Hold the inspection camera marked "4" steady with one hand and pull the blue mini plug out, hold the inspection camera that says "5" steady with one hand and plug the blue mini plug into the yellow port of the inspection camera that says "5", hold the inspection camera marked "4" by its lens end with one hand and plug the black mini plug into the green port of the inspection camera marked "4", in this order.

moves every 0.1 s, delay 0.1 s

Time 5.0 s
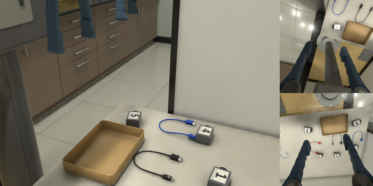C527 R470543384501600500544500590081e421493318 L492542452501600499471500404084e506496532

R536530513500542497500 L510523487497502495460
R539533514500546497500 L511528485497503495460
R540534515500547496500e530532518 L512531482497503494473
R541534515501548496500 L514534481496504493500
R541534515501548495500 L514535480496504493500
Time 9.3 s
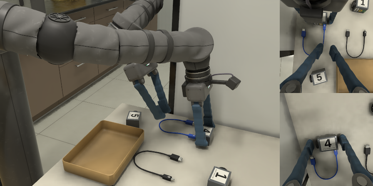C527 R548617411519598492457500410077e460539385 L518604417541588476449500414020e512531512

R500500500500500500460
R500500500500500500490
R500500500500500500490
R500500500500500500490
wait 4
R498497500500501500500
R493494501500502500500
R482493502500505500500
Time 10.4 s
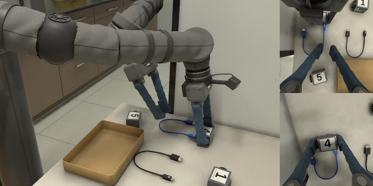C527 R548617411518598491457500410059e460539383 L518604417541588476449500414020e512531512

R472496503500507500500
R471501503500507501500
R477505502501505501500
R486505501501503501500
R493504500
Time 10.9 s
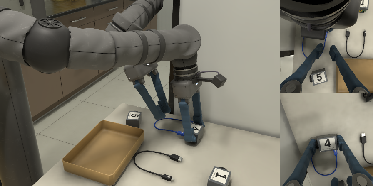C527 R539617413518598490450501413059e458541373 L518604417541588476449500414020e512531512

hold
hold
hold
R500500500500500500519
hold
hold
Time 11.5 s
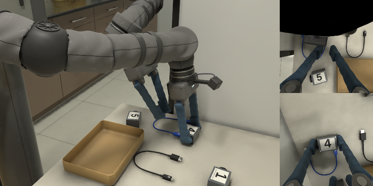C527 R538617413518598490449501414061e458541372 L518604417541588476449500414020e512531512

hold
hold
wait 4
R500500500501500502500 L503502499
R500500500502500504500 L506504497
R500500501505500509500 L512507493
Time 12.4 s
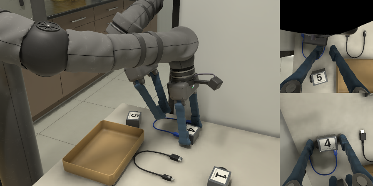C527 R538617413516598491449501414078e458541373 L518604417542588476449500414020e512531512

R499500501507500512500 L516510490
R499500501507500512500 L517510490
R499500501506500511500 L514509492
R499499501504500507500 L509506495
hold
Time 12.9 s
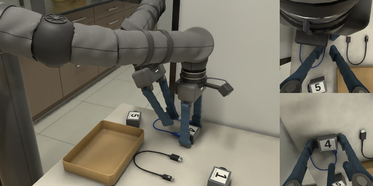C527 R537618413501600499449500414078e460539382 L524608413541588476449500414020e512533509

R500500500
hold
hold
R500500500
L500501500
L501506500
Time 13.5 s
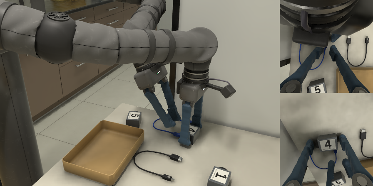C527 R537618413500600500449500414078e460539383 L525608413541588476449500414020e512533509

L501513500
L503520499500501500500
L504525499e496518499
L506524498
L507520497
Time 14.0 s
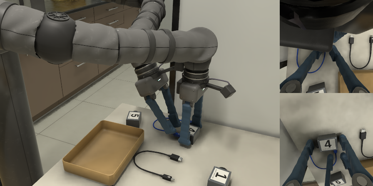C527 R537617413500600500449500414078e460538383 L526616413541588476449500414020e511538509

hold
L503506498
hold
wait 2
R500500500500500500460 L500501500500500500481
R500500500500500500460
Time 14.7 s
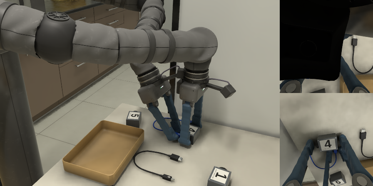C527 R537617413500600500449500414078e460538383 L527618412541588475449500414019e511540508

R500500500500500500460
R500500500500500500460
R500500500500500500490
R500500501500500500490
R500500501500501500490
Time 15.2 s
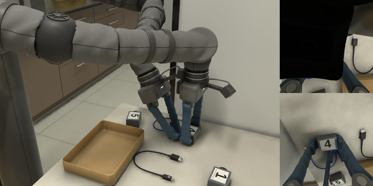C527 R537617413500600500449500414059e460538383 L527619412541588476449500414009e511540508

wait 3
L499500500
L498500501
L495500502
R500500500 L493500504
L489500506
L484500508
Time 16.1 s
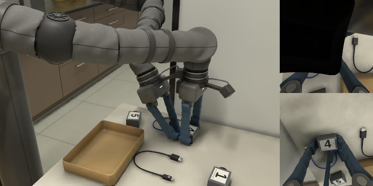C527 R537617414500600501448500414059e460539383 L526619413542587475449500414009e511540509

L483500508
R504500495499499499500
L487500504
hold
hold
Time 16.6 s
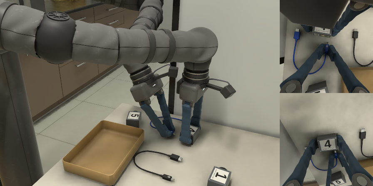C527 R537617413500600500449500414059e460538383 L522619415541588475449500414009e510540510

R500500500
hold
L499498501e501495500
R499500500 L495494503e502492501
R496499500500497500500 L489487507e503487504
R490497499500491500500 L482479512e503482508
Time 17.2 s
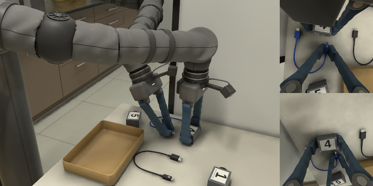C527 R537617413500600500450500414059e460538383 L520617416541588475449500414009e511538511

R486496499500482500500 L474472515500499500500e504476508
R485496500500473500500 L467467517500498500500e505471505
R487498501500466501500 L459464515501496501500e506468494
R488499502500462501500 L452464512501493501500e506466480
R489500502500461501500 L446465507501490501500e506466465
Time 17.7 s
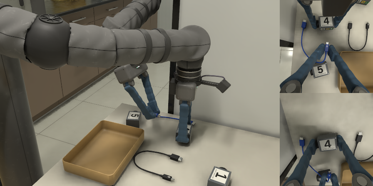C527 R532616413500600500483500401059e459538374 L507604422542587476452499413009e513527511

R488500501501461500500 L442468505501488501500e505459448
R488499500501460500500 L443479508501484501500e501458439
R486499500501460500500 L448496516501481501500e497465436
R484499499500460500500 L461515523501480500500e495478444
R481500498500461500500 L477528526501482500500e495492459
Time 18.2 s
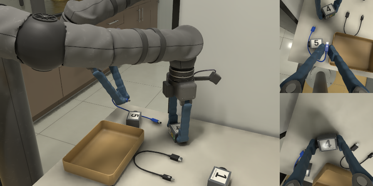C527 R527616413500600500538500407059e458536368 L486598426546588486471499404009e513513490

R481501497500466501500 L490532523501485500500e496501474
R484503498500473501500 L497528518501489500500e497503484
R489504498500482501500 L499520513500493500500e498502490
hold
hold
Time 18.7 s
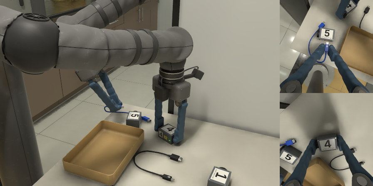C527 R521617413500600500568500426059e456535362 L483608433548588493486500401009e512513483

R499500500500498500500
hold
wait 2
R500500500500500500519
hold
hold
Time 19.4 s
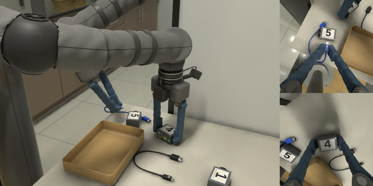C527 R521617413500600500569500428059e456535362 L483608434548588493486500401009e512513483

hold
hold
hold
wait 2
R500497500
R500491500
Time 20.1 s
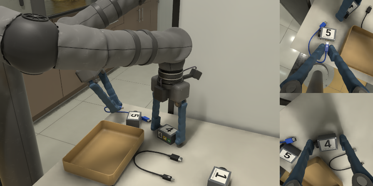C527 R521617413500600500569500428078e456535362 L483608434548588493486500401009e512513483

R498480501500503500500
R494467504500507500500
R485465512500516501500
R474474522500527501500
R464488530500538502500
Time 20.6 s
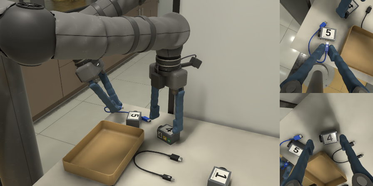C527 R517607416500600500558500418078e456530359 L483608434548588493486500401009e512513483

R458497534500544502500
R458501535500545502500
R459503534499543502500
R465503529499537502500
R472502523499529502500
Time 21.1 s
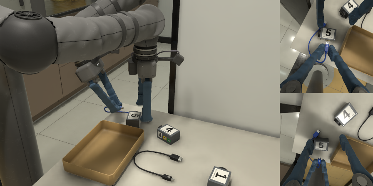C527 R501607429498600500503500400078e456535360 L483608434548588493486500401009e512513483

R482501515500520501500
R490501508
hold
hold
hold
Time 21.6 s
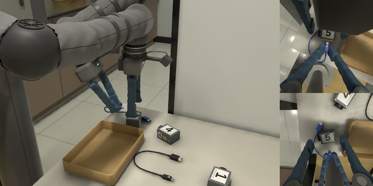C527 R496607433497600501486500401078e455538361 L483608434548588493486500401009e512513483

hold
R500511500 L500511499e498500490
R500522500 L500522498501500500500e496502482
R499530499500500501500 L502529497e495503479
R499530499 L504529496e496504482
R500521500 L504521498e497503489
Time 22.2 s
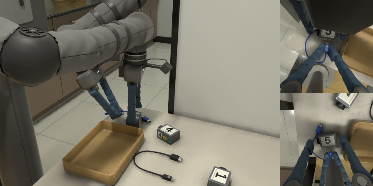C527 R496615433496600501486500401078e454542362 L484616433548588494486501401009e511514477

R500512500
hold
L500501500
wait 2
R500500500500500500460
R500500500500500500460
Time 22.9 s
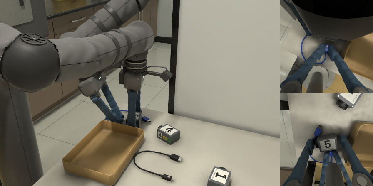C527 R496618433496600501486500401078e454544362 L485619432548588494486501401009e510514476

R500500500500500500460
R500500500500500500460
R500500500500500500490
R500500500500500500490
R500500500500500500490
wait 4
L501500499
L503500499499501500500
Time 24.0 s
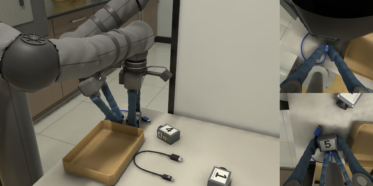C527 R496618433496600501486500401059e454544362 L485619432548588494486501401009e510514476

L504500499
L505500499
L506500499500500500500
R499500500 L507500499
R498500501 L508499499
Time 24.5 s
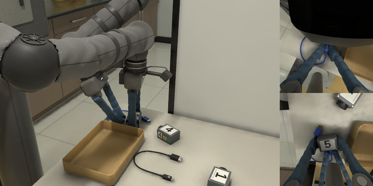C527 R496618432497600501486500401059e454544362 L486619432547588493485500401009e511514477

R496500501 L509499499
R495500501 L510500499
R493500501 L510502498
L509501499
R493500502
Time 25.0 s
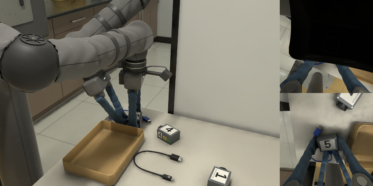C527 R496618432498600501486500401059e454544362 L488619432547588493485500401009e511513479

R496500501 L504500500
R498500501 L501500500
R499500501 L499500500
R500500501 L498500500
L498500500
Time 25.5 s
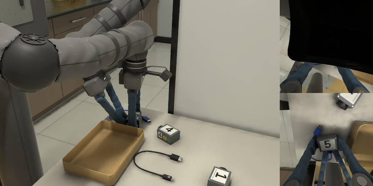C527 R496618433496600501486500401059e454544362 L488619432547588493486500401009e511513478

L498500500
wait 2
R501500500500500499519 L498500500500500500510
L498500500500500500509
hold
L499500500
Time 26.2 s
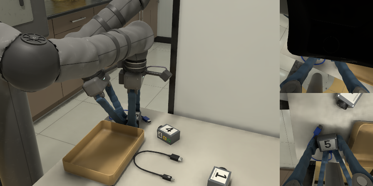C527 R496618433497600501486500401075e454544362 L487619432548588493486500401009e511514478

hold
hold
hold
hold
R500496500 L500499500
R500489500 L499494500
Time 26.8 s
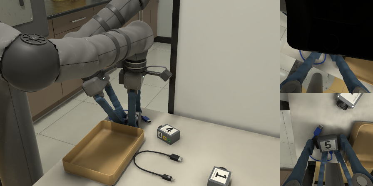C527 R496617433497600501486500401078e454544362 L487618432548588493486500401018e511513478

R502478495500501500500 L498485500500501500500
R504465486500502500500 L496474500
R510464469500505500500e496480477 L504469496501506501500
R516474447500508500500 L519471488501514502500
R521488430499510500500 L534480481502522504500
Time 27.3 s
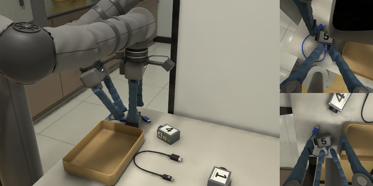C527 R499607425498600501481500402078e453537355 L488610431546588491480501402018e511505481

R525497419499512499500 L545489476502527504500
R526501416499512499500 L550495473501529503500
R526502414500512499500 L552498473500530502500
R526503416500512499500 L550500475500529502500
R524503419499512499500 L546500477499526501500
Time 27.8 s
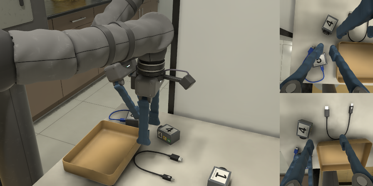C527 R509606392499600501466500406078e445535339 L507607421536590477444501417018e512499497

R520507433499510499500 L538499481499522500500
R514512452499507499500 L529499485498517499500
R508513472 L519499490498511499500
R504510486
L505500498
